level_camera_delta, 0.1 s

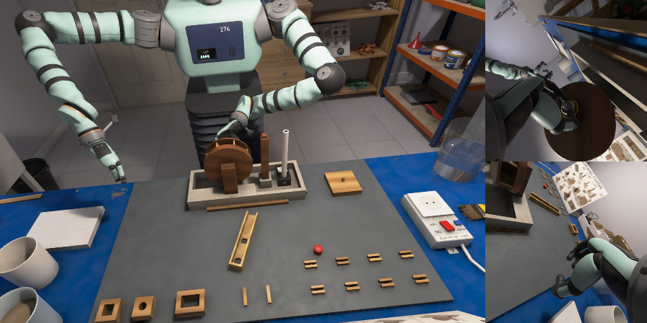R -382 500 530, 0 100 0, 63 0 -78, 21, tips 13 16 91, 14 62 91, 5 37 62. L -86 520 641, 15 23 -96, 99 1 16, 10, tips 15 -23 91, 15 -54 92, 5 -37 57. Base. Camera 650, -5 66 75, 100 7 0

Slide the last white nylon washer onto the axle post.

R500500500500500500501t500500500m500500500 L500500501500500500496t500498499i500502499m500500500
